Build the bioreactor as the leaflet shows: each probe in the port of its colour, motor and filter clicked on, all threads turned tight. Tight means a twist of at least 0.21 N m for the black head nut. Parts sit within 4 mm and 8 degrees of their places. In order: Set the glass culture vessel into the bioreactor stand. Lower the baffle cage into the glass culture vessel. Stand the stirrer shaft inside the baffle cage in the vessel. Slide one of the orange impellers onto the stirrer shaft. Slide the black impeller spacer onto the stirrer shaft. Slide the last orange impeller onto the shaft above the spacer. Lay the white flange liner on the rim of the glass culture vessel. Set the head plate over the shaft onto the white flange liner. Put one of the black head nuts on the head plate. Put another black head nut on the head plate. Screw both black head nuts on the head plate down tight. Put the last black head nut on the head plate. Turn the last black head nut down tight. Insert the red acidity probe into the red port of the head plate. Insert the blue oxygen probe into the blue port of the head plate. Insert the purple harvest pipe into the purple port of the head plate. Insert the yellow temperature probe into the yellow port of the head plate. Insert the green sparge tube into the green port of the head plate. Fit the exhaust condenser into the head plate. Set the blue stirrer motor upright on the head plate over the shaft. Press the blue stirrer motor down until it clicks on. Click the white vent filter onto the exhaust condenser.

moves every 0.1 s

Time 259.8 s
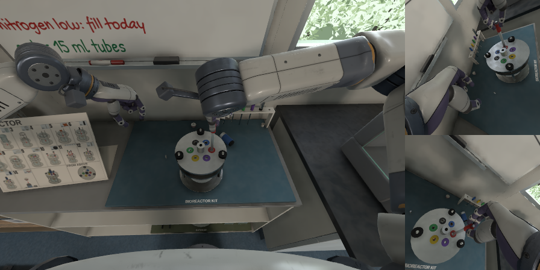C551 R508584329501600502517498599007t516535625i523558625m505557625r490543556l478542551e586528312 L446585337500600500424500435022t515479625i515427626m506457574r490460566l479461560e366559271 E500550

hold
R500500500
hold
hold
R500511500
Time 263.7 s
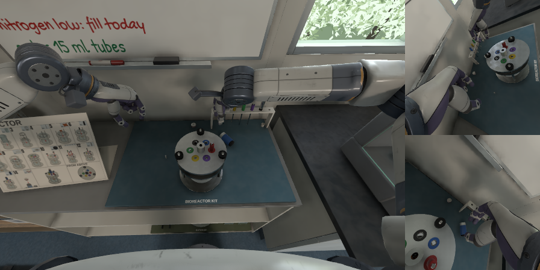C551 R516599356500600500490500599028t515526625i523568625m506568625r490540566l478539560e598539309 L446585337500600500424500435022t515479625i515427626m506457574r490460566l479461560e366559271 E500550

R516513554500485500500e505512499
R517513555501485500500e503512500
R517513555501484500500e496513504
R516513555500484500500e490513507
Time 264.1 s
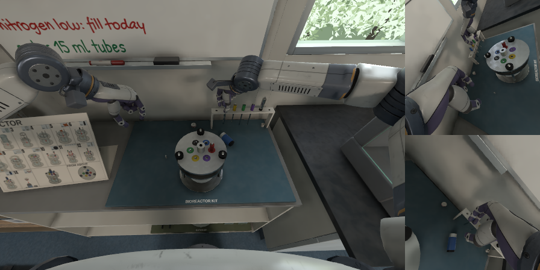C551 R522604375501600500472500596028t515526625i523568625m506568625r490540566l478539560e599544309 L446585337500600500424500435022t515479625i515427626m506457574r490460566l479461560e366559271 E500550

R515513554500484500500
R515513554500485500500
R512516543501488500500
R507521527501492500500
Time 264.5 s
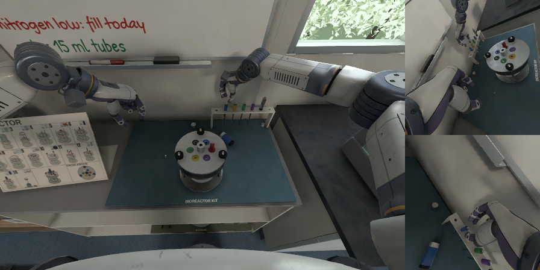C551 R528608395501600500454501589028t515526625i523568625m506568625r490540566l478539560e592550313 L446585337500600500424500435022t515479625i515427626m506457574r490460566l479461560e366559271 E500550

R503521512
hold
hold
hold
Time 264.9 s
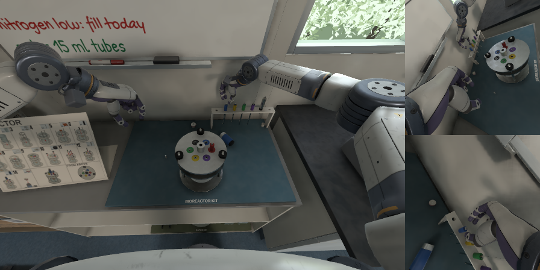C551 R529614400501600500449500586028t515526625i523568625m506568625r490540566l478539560e590554314 L446585337500600500424500435022t515479625i515427626m506457574r490460566l479461560e366559271 E500550

R500500500
R500502500
R500509500
R500517499500499501500
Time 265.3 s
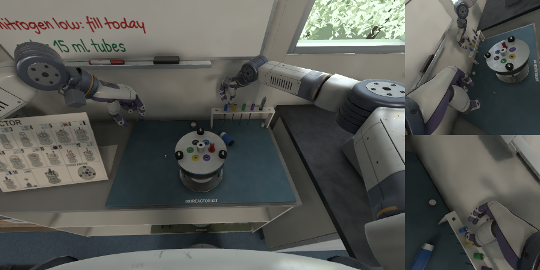C551 R529615400501600501449500586028t515526625i523568625m506568625r490540566l478539560e590555314 L446585337500600500424500435022t515479625i515427626m506457574r490460566l479461560e366559271 E500550

R500523499e498509501
R501522499
R500514500
hold
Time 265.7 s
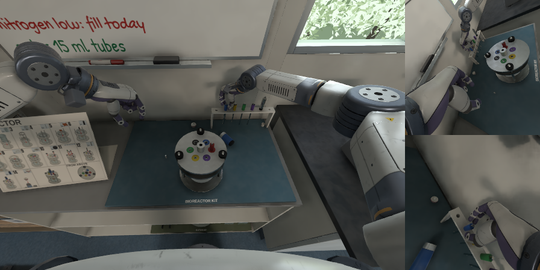C551 R529622400500600501449499586028t515526625i523568625m506568625r490540566l478539560e590558314 L446585337500600500424500435022t515479625i515427626m506457574r490460566l479461560e366559271 E500550

hold
Rt500507500i500496500m500495500
hold
Ri500496500m500495500
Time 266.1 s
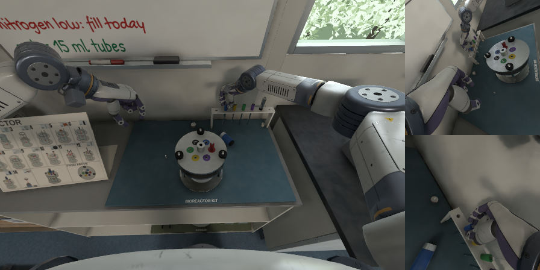C551 R529622400500600501449499586018t515531625i523565625m506564625r490540566l478539560e590558314 L446585337500600500424500435022t515479625i515427626m506457574r490460566l479461560e366559271 E500550

Rt500505500i500496500m500495500
Rt500505500i500496500m500495500
Rt500505500i500496500m500495500
Rt500501500i500496500m500499500
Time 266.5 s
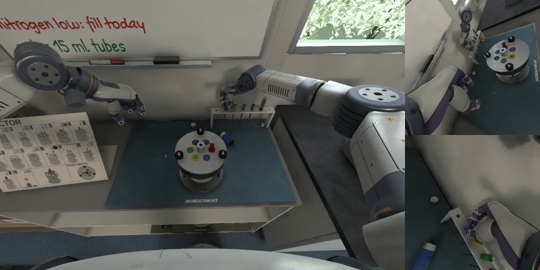C551 R529622400500600501449499586011t515535625i523561625m506560626r490540566l478539560e590558314 L446585337500600500424500435022t515479625i515427626m506457574r490460566l479461560e366559271 E500550

Ri500496500
Rt500503499i500499500m500498499
Rt501510497i500499499m500495498r500500499l501500499
Rt501515495i499496498m500493497r500500497l501500497
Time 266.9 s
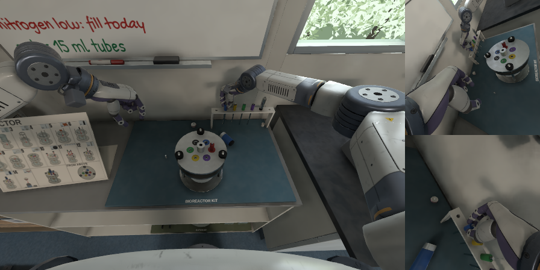C551 R529622400500600501449499586009t515536625i524560625m507560626r490540566l479539559e590558314 L446585337500600500424500435022t515479625i515427626m506457574r490460566l479461560e366559271 E500550

Rt501515495i499495498
Rt501513496i499494498m499493497r500500497l501500497
Rt501513496r500500497l501500497
Rm499492497
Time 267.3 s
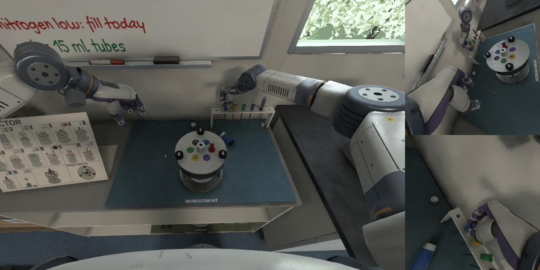C551 R529622400500600501449499586008t515537624i524560625m506560625r490540561l479539555e590558314 L446585337500600500424500435022t515479625i515427626m506457574r490460566l479461560e366559271 E500550

Rr500500497l500500498
Rr500500497l500500498
hold
R500497500
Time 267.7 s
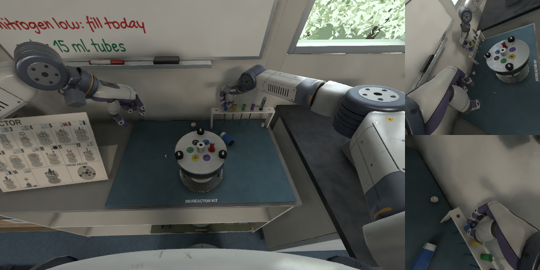C551 R529622400500600501449499586007t515537624i524560625m506559625r491540558l479539553e590558314 L446585337500600500424500435022t515479625i515427626m506457574r490460566l479461560e366559271 E500550

R500493500m500493497r499501498l500501499
R500483500
R500472500
R500462500t500513496r500501499l500501499
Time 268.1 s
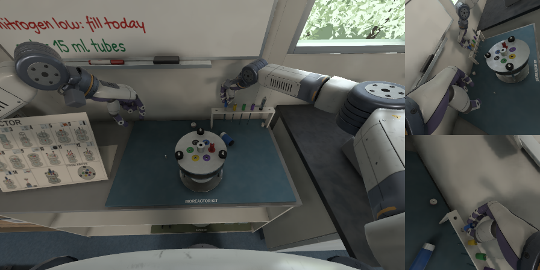C551 R529617400500600501449499586008t515537624i524560625m506559625r490541557l479540552e590555314 L446585337500600500424500435022t515479625i515427626m506457574r490460566l479461560e366559271 E500550

R500458500
R500456500e502479499
R500456500t500514495i499493498r500502499l500501499e501475498
R500455500t501516494m500492496e500478499
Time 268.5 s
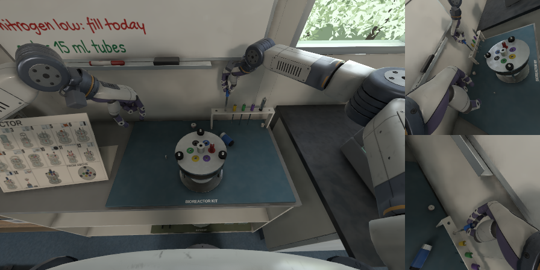C551 R529599400500600501449499586007t515537625i524559625m506559625r490542556l478542551e591548313 L446585337500600500424500435022t515479625i515427626m506457574r490460566l479461560e366559271 E500550

R500456499t501517494i498492497m500491496e499481499
R499455497e500481498
R496460490500498500500e503479495
R490465477500494500500
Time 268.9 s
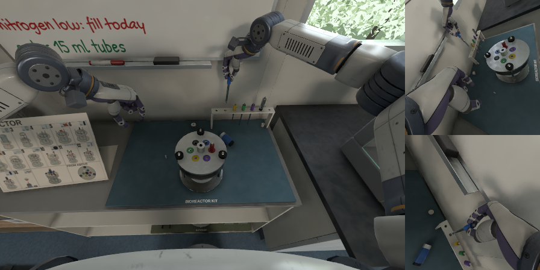C551 R528582397500600501447499585007t515537624i523559625m506559625r490543556l478542550e592540312 L446585337500600500424500435022t515479625i515427626m506457574r490460566l479461560e366559271 E500550

R484476461500490500500
R480485450500488500500
R479491445500487501500
R478492445500487501500e518493488
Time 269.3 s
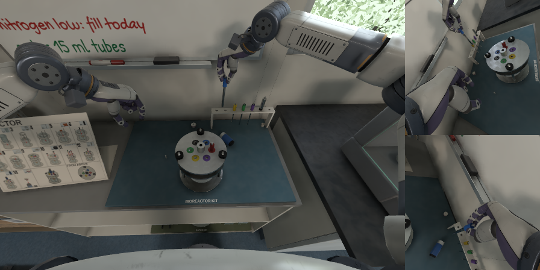C551 R521577379499600502435498576007t515537624i523559625m506559625r490543556l478542550e599536308 L446585337500600500424500435022t515479625i515427626m506457574r490460566l479461560e366559271 E500550

R477493445499486501500
R477493445499486501500
R477493444500486501500
R477493444500487501500e508495493
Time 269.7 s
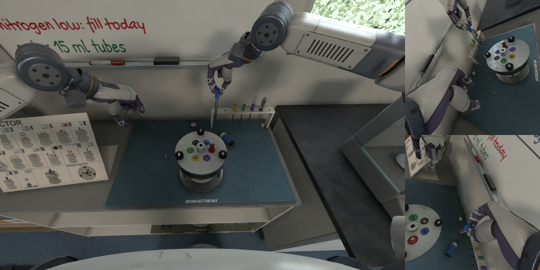C551 R513574360498600502423498564007t515537624i523559625m506559625r490543556l478542550e604535304 L446585337500600500424500435022t515479625i515427626m506457574r490460566l479461560e366559271 E500550

R477493445500487501500e504493495
R480500450499488500500e503496497
R484510460499490500500e503502499
R489521474499493500500
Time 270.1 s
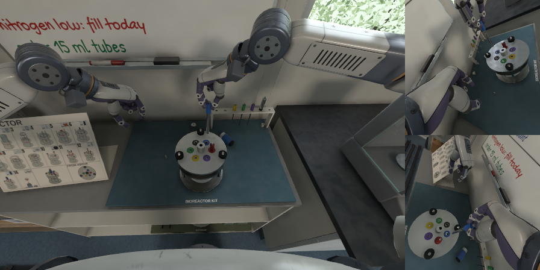C550 R505575340498600501414497551007t515537624i523559625m506559625r490543556l478542550e606533303 L446585337500600500424500435022t515479625i515427626m506457574r490460566l479461560e367559271 E500550

R495528487
R498524496
R500513499
hold
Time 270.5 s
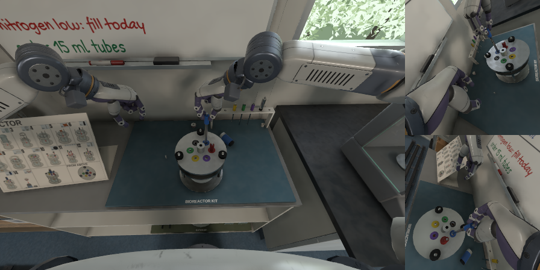C551 R504583338498600501413498549007t515537624i523559625m506559625r490543556l478542550e606537303 L446585337500600500424500435022t515479625i515427626m506457574r490460566l479461560e366559271 E500550

hold
R500500500
hold
hold
R500500501
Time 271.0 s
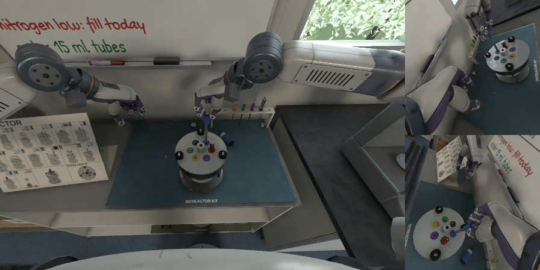C551 R504583338498600501413498549007t515537624i523559625m506559625r490543556l478542550e606537303 L446585337500600500424500435022t515479625i515427626m506457574r490460566l479461560e366559271 E500550

R500500502
R500500501
Rt500516494
hold
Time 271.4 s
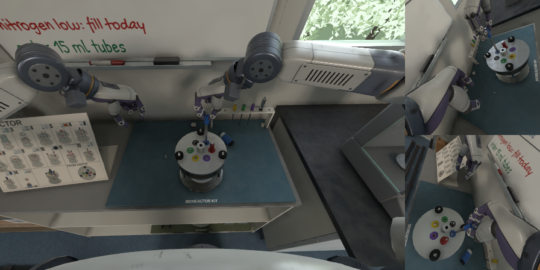C551 R504583338498600501413498549007t515537624i523559625m506559625r490543556l478542550e606537303 L446585337500600500424500435022t515479625i515427626m506457574r490460566l479461560e366559271 E500550

hold
R500503499502500500500
R500506498
R500509498502500500500
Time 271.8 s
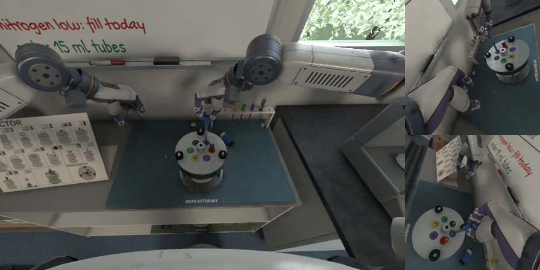C551 R504584338498600503413497549007t515537624i523559625m506559625r490543556l478542550e606538303 L446585337500600500424500435022t515479625i515427626m506457574r490460566l479461560e366559271 E500550

R500508499
R500506500
hold
hold
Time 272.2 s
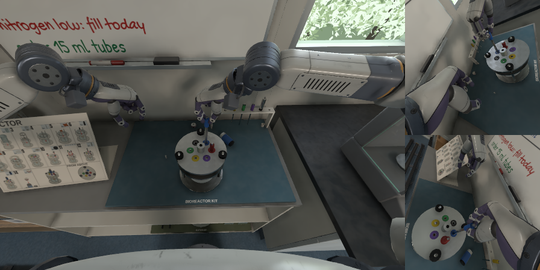C551 R504586338498600503413496549007t515537624i523559625m506559625r490543556l478542550e606539303 L446585337500600500424500435022t515479625i515427626m506457574r490460566l479461560e366559271 E500550

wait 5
R500499499
hold
hold
hold
R500511500
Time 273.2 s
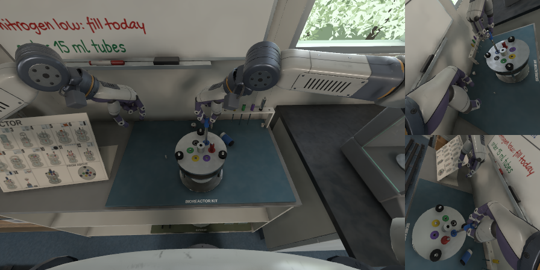C551 R504586338498600503413496549007t515537624i523559625m506559625r490543556l478542550e606539303 L446585337500600500424500435022t515479625i515427626m506457574r490460566l479461560e366559271 E500550

R500522501e498507502
R500530500
R500531501
R500531500
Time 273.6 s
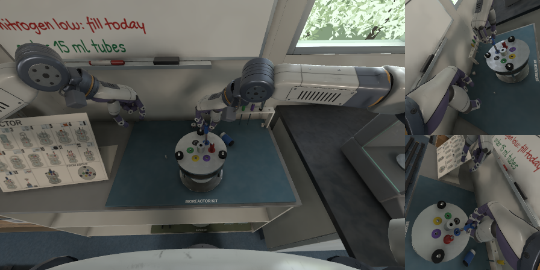C551 R504595338498600503413496549007t515537624i523559625m506559625r490543556l478542550e606543304 L446585337500600500424500435022t515479625i515427626m506457574r490460566l479461560e366559271 E500550

R500531500500500499500
R500526500
R500521500
R500515500
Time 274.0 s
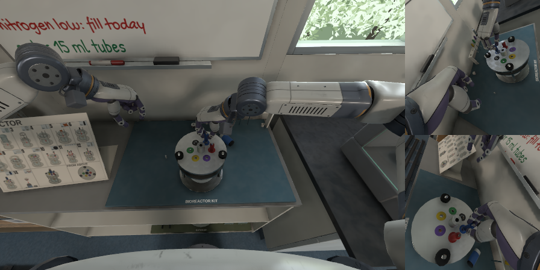C551 R504606338499600503413497549007t515537624i523559625m506559625r490543556l478542550e606548305 L446585337500600500424500435022t515479625i515427626m506457574r490460566l479461560e366559271 E500550

R500512500
R500507500
R500503500t500512496i499494498m500493497
Rt500504499i500498499m500498499
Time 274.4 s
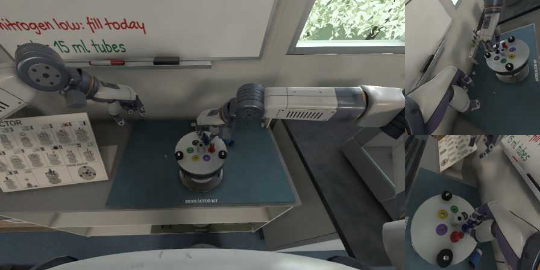C550 R504609338498600503413497549007t515537624i523559625m506559625r490543556l478542550e606550305 L446585337500600500424500435022t515479625i515427626m506457574r490460566l479461560e366559271 E500550

Rt500499500i500501500m500501500
Rt500497500i500503500m500503500
Rt500495500i500505500m500505500
Rt500492499i500508500m500506499r500498504l500498504
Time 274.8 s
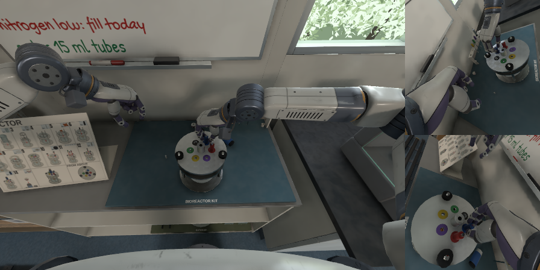C551 R504609338498600503413497549012t515534625i524562625m506562626r490543556l478542550e606550305 L446585337500600500424500435022t515479625i515427626m506457574r490460566l479461560e366559271 E500550

Rt500494500i500505501m500504500r500499504l500499503
Ri500500501m500501500r500498507l501498506
Rt500499500i500498500l501499502
Rr500500504l500500502
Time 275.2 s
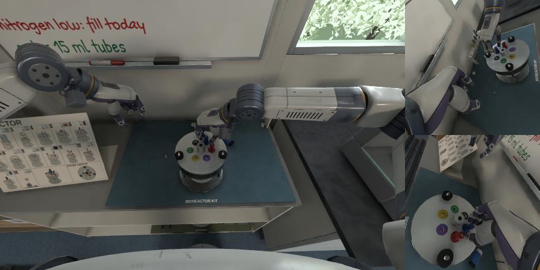C551 R504609338498600503413497549023t515528624i524566626m506566625r490541562l478540556e606550305 L446585337500600500424500435022t515479625i515427626m506457574r490460566l479461560e366559271 E500550

Rr500500502l500500502
Rr500500502l500500503
Rl500500502
Rr500500502l501500502
R500492500
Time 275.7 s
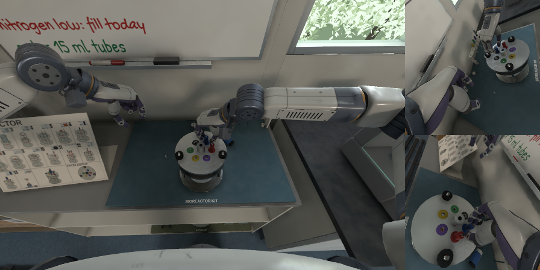C551 R504609338498600503413497549022t515528624i524565625m506566625r490541565l478540558e606550305 L446585337500600500424500435022t515479625i515427626m506457574r490460566l479461560e366559271 E500550

R500479500e500485499
R505468506500501500500t500497500i500503500m500503500
R515465516500503500500
R526474528499506500500
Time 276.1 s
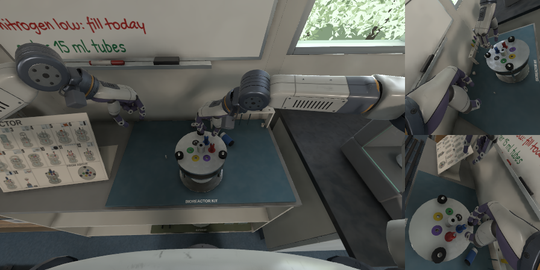C551 R505601339499600503413497550025t515527624i524567625m506567625r490541566l479540560e607544304 L446585337500600500424500435022t515479625i515427626m506457574r490460566l479461560e367559271 E500550

R534491537499509500500
R538505542499510500500
R540511543500510500500
R539510542500510500500e507505494
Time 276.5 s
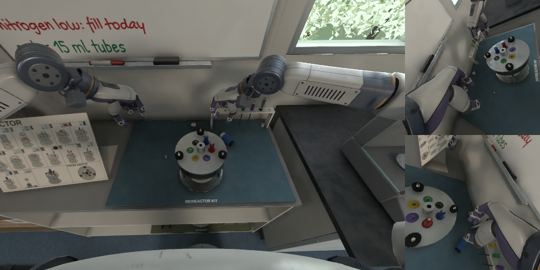C551 R519598355499600502420498560028t515525624i524568625m506569625r490541566l479540560e612546300 L446585337500600500424500435022t515479625i515427626m506457574r490460566l479461560e366559271 E500550

R540510543500510500500e506504495
R540510543500510500500
R540510543500510499500
R540511542499511499500
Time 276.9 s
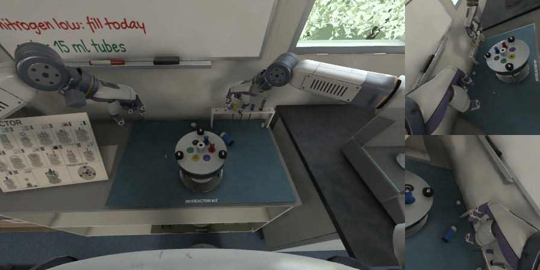C550 R533601369499600502428498569028t515525624i524568625m506569625r490541566l479540560e614548299 L446585337500600500424500435022t515479625i515427626m506457574r490460566l479461560e366559271 E500550

R539510542500510499500
R539510542500510500500
R539509543500510500500e490506509
R539510542500510500500e488505510
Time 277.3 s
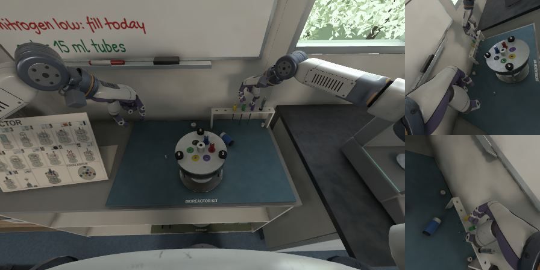C551 R550606387499600501439499579028t515525624i524568625m506569625r490541566l479540560e611551301 L446585337500600500424500435022t515479625i515427626m506457574r490460566l479461560e366559271 E500550

R539511542500510499500
R531515534500508499500
R520520522500506500500
R509519509
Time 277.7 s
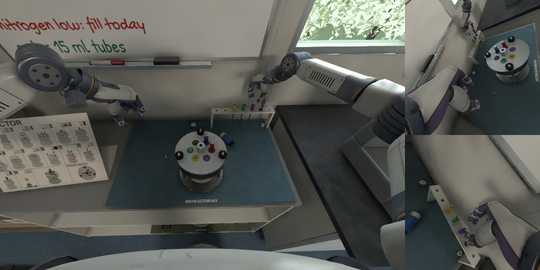C551 R562611400500600500448500585028t515525624i524568625m506569625r490541566l479540560e606555305 L446585337500600500424500435022t515479625i515427626m506457574r490460566l479461560e366559271 E500550

R503511502
hold
hold
hold
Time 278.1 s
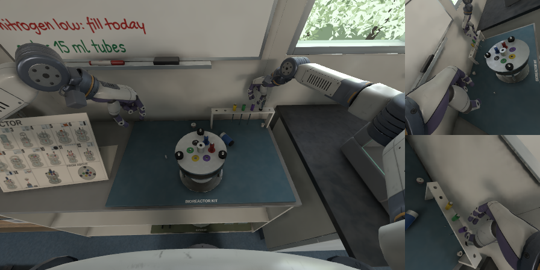C550 R563614401500600500449499586028t515525624i524568625m506569625r490541566l479540560e605557305 L446585337500600500424500435022t515479625i515427626m506457574r490460566l479461560e366559271 E500550

R500509500501500499500
R500518499
R500525499
R500521500
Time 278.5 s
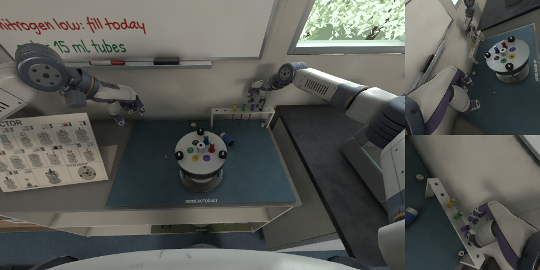C551 R563620401500600501449499586028t515525624i524568625m506569625r490541566l479540560e605559305 L446585337500600500424500435022t515479625i515427626m506457574r490460566l479461560e366559271 E500550

R500515500
hold
hold
Rt500505500i500496500m500495500
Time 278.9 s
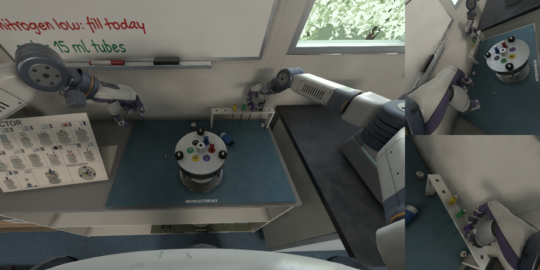C551 R563623401500600501449499586028t515525624i524568625m506569625r490541566l479540560e605561305 L446585337500600500424500435022t515479625i515427626m506457574r490460566l479461560e366559271 E500550

hold
Rt500505500i500496500m500495500
Rt500504500i500496500m500495500
Rt500504500i500496500m500495500
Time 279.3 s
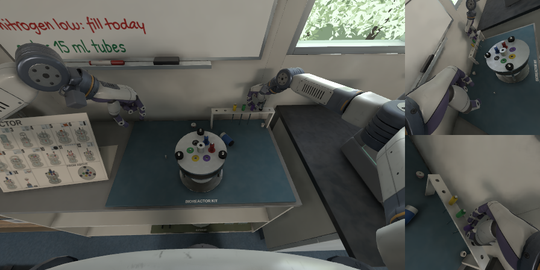C551 R563623401500600501449499586017t515531624i524563625m506563625r490541566l479540560e605561305 L446585337500600500424500435022t515479625i515427626m506457574r490460566l479461560e366559271 E500550

Rt500504500i500496500m500495500
Rt500504500i500496500m500495500
Rt500504500i500496500m500495500
Rt500499500i500497500m500500499
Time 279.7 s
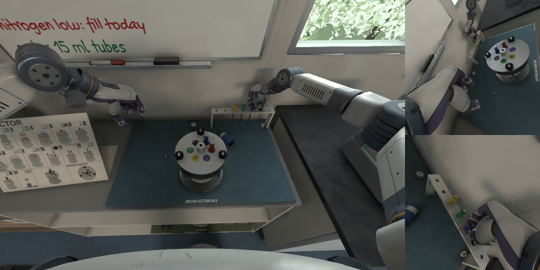C551 R563623401500600501449499586010t515533625i524560625m506558626r490541566l479540560e605561305 L446585337500600500424500435022t515479625i515427626m506457574r490460566l479461560e366559271 E500550

Rt501507498i499498499m500497498r500500499
Rt501514495i499496498m500495497r500500497l500500497
Rt502516494i499495497m499493497
Rt501512496i499495498m499495498r500500497
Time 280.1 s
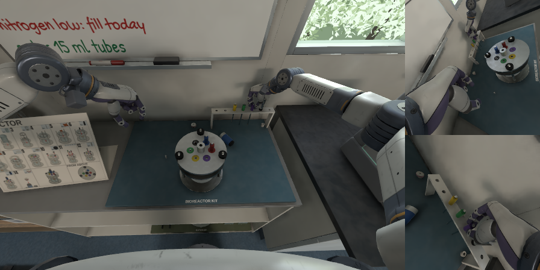C551 R563623401500600501449499586008t515535624i524559625m506557625r490541564l479540557e605561305 L446585337500600500424500435022t515479625i515427626m506457574r490460566l479461560e366559271 E500550

Rt501510497i499494498m499494498r500500497l501500498
Ri498493498m500495498l501501498
Rr500500497l501501498
Rt501511497r500500497l500500498
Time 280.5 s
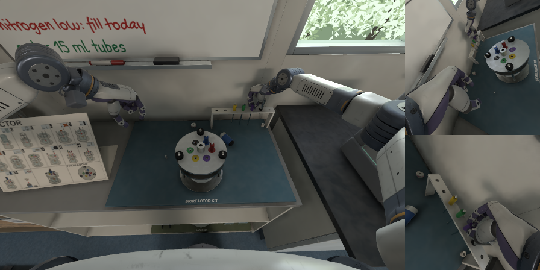C551 R563623401500600501449499586007t515536624i524560625m506556625r490541561l479540555e605561305 L446585337500600500424500435022t515479625i515427626m506457574r490460566l479461560e366559271 E500550

Ri499493498l500500498
R500497500t501512496i499492498m500495498r500501497l500500498
R500492500l500501498
R500483500t501512496i498492497e502488500
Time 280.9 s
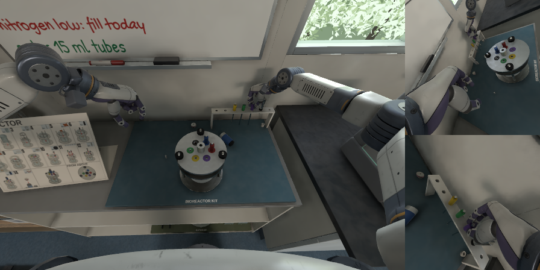C551 R563622401500600501449499586007t515536624i524560626m506556625r491541558l479541552e605560305 L446585337500600500424500435022t515479625i515427626m506457574r490460566l479461560e366559271 E500550

R500472500t501513496r499501498l500501499
R500462500i498491497
R499457499m500494497r499501499
R499455500
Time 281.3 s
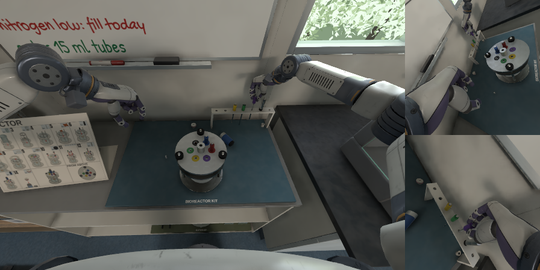C551 R563610401500600501449499586007t515536624i524559625m506556625r490542556l478542551e606554305 L446585337500600500424500435022t515479625i515427626m506457574r490460566l479461560e366559271 E500550

R499454500t501514495
R499455500t501515495e499478500
R499455499500499500500e499477499
R495458493500496500500
